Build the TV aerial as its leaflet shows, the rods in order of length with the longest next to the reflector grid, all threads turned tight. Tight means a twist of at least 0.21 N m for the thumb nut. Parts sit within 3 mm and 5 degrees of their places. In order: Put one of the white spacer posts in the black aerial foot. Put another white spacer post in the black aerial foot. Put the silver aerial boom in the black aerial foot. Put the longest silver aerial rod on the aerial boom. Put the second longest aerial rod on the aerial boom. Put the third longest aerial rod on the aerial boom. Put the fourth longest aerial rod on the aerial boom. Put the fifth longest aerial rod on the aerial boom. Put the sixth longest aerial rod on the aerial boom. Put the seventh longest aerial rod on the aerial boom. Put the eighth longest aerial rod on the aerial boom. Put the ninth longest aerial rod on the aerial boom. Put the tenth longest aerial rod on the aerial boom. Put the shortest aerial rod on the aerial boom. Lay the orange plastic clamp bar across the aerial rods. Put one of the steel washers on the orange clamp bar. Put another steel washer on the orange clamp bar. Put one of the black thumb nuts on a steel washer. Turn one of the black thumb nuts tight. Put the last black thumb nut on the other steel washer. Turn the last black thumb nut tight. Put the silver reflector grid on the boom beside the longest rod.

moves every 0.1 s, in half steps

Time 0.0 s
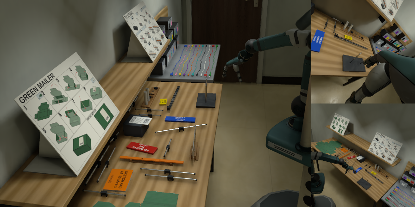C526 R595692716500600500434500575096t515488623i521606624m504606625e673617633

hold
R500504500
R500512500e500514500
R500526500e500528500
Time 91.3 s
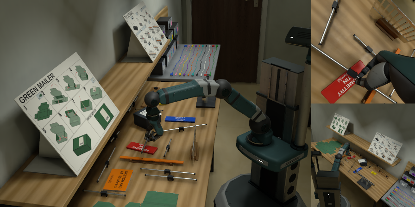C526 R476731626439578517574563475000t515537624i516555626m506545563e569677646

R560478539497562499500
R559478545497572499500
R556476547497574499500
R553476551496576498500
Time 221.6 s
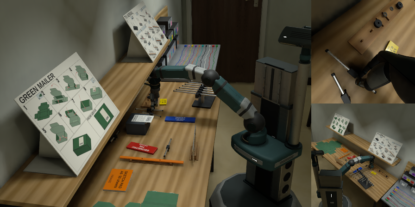C526 R477744731488580441517560578000t515536624i516556626m506543574e561683696

Rt501504498i501494497m500500498
Rt501507497i501493497m500500497
Ri501494498m500500497
R504492502501498502500t501508498m500500497
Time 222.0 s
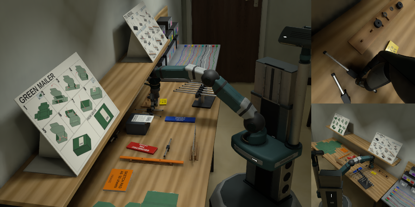C526 R477744731488580441517560578000t515537624i516554625m506543571e561683696

R510474508503496505500t501507498i501494498m500500497
R524470518507492510500m500500497
R540480531510484515500m500500497
R551490543513478516500
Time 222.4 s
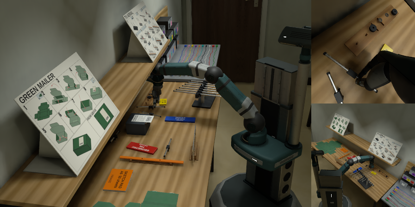C526 R482740734486581443508558581000t515537624i516554625m506543568e567677695

R551488548513476513500m500500497
R551480550514474510500
R552472552516472509500m500500497
R552462552514472507500
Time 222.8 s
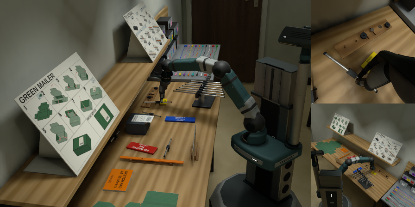C526 R492736745489586449488549586000t515537624i516554625m506544565e577670695

R549456552514474503500
R542458549510478501500m500501499
R537462540508484497500
R525474527503490498500
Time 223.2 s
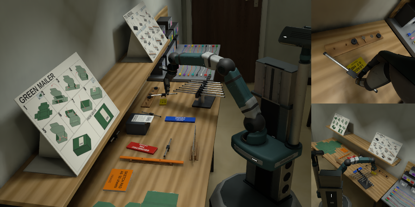C526 R501728754496589455474542587000t515537624i516554625m506544563e582668696

R512486514
hold
R500500500500500500500
hold
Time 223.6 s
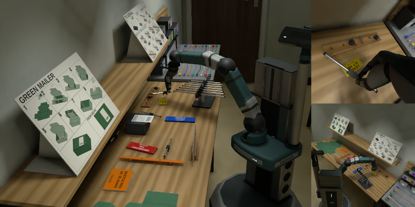C526 R503726756497590456472542586000t515537624i516554625m506545563e583668697

R510492508502498499500
R526474524
R544452540503494498500
R559436549505488497500
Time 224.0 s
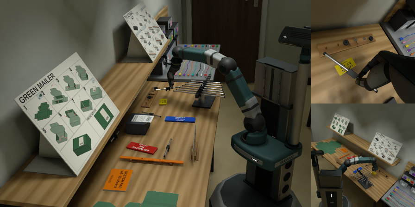C526 R509720762500590457470541586000t515537624i516554625m506545563e584667698

R577430554504492495500
R592430551500502493500
R605436543494514492500
R619448531491528494500
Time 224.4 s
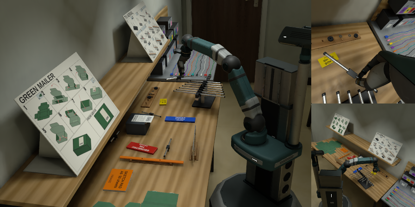C526 R528706771502590456475543587000t515537624i516554625m506545563e590666701

R630464521488542496500
R636478513485550496500
R636494505485554496500
R630506497486556497500
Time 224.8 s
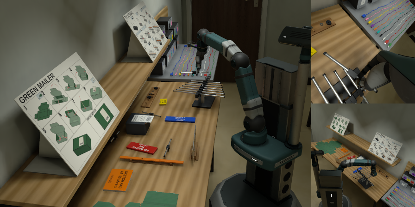C526 R555702773487586450507551586000t515537624i516554625m506545563e601661697

R613520489486552497500
R589534486489542498500
R558544490492528498500
R530544494
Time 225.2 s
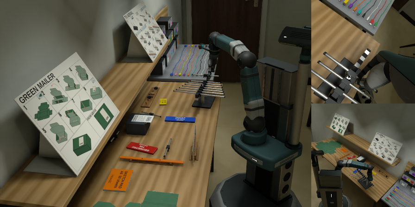C526 R570709771475582449530556577000t515537624i516554625m506545563e609658690

R509534499
R502516499500500500500
hold
hold
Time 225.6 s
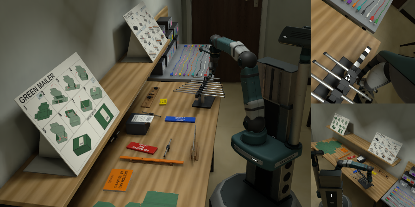C526 R571712770475582449530556577000t515537624i516554625m506545563e609658690

hold
R502502499503502501500
R502506499
R500508500
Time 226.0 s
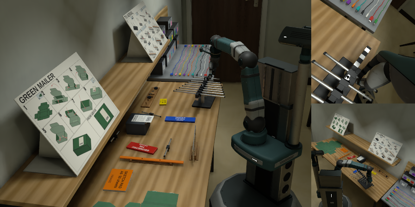C526 R571713770474583450530556577000t515537624i516554625m506545563e609657689

R498510501
R498510501
R502508499
hold
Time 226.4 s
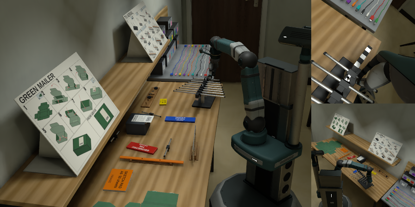C526 R571715770474583450530556577000t515537624i516554625m506545563e609658689

R502502499
R500502500
R499502498
R498502497
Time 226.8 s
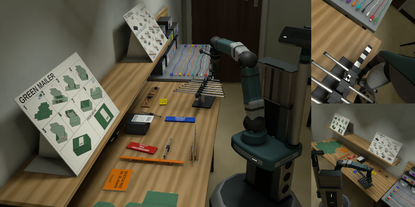C526 R571715770474583450530556577000t515537624i516554625m506545563e609657689

R499502498
R500504500
hold
hold
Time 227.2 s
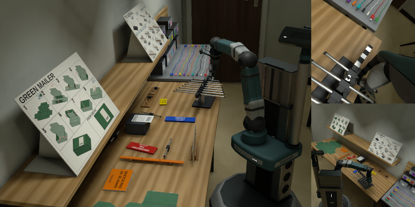C526 R571716770474583450530556577000t515537624i516554625m506545563e609657688

hold
Rt500504499i500497499
Rt499500500i500499500
Rt500498500i500502500
Rt500497500i500503500
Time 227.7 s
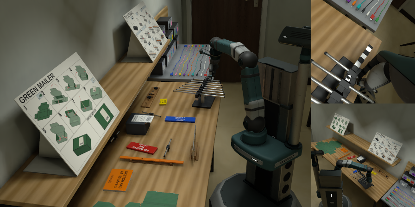C526 R571716770474583450530556577000t515536624i516555625m506545563e609657688

hold
Rt500499500
Ri499502500m500500502
Ri499502500m500497504
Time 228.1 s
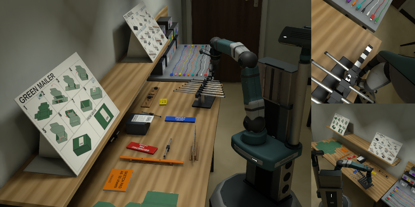C526 R571716770474583450530556577002t515534624i516558625m506545564e609657688

R504486507t500499500i499502500m500499507
R508464516500502500500m500500504
R500448500500498500500i500501500m500500503
R479446458499490498500m500500502
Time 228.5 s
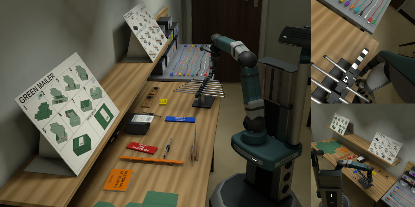C526 R572710772474583450530556577003t515533624i516560625m507543570e609658690

R459452417499478498500m500500502
R444466395499470498500m500500502
R437480388497466499500m500500502
R432490384496462498500m500500502
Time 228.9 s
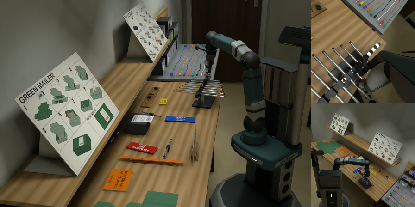C526 R562702752484583446516556581003t515533624i516560625m507543572e611655678

R430498385498458497500
R428504385499456498500m500501502
R428510385499456498500
R426514386499454498500
